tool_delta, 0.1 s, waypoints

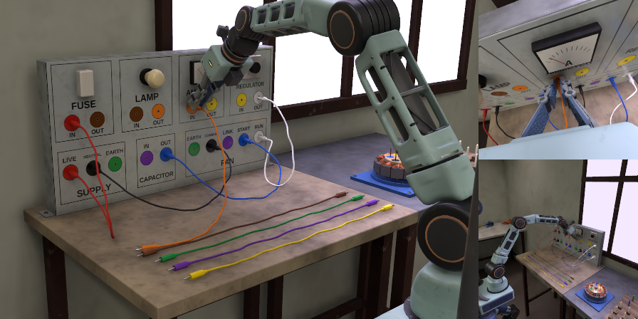R -94 282 1486, -46 70 54, 77 1 64, 11. Base. Camera 504, 1 28 96, 100 -2 0

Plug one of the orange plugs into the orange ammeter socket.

R498500500499500500512 B499500500
